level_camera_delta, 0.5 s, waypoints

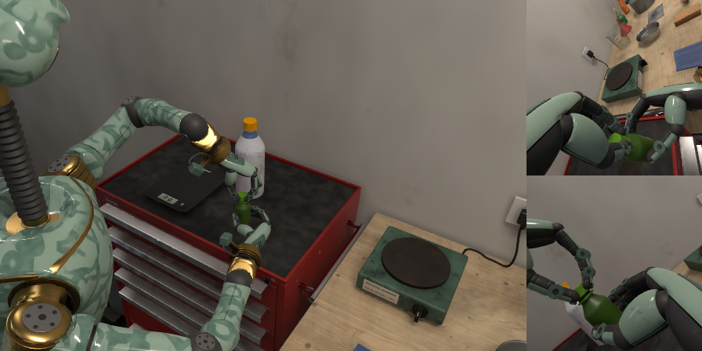R -30 690 817, -45 3 89, 89 -2 45, 26, tips 14 18 104, 18 57 105, 3 57 104. L -35 642 819, 0 100 0, -99 0 -13, 10, tips 15 -28 103, 18 -48 104, 2 -54 105. Camera 867, 1 58 81, 100 -2 0

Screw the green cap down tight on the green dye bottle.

R500500500500500500485t502535486i498475489m501489496 L500500501500500500501t500502500i500499500m501498500
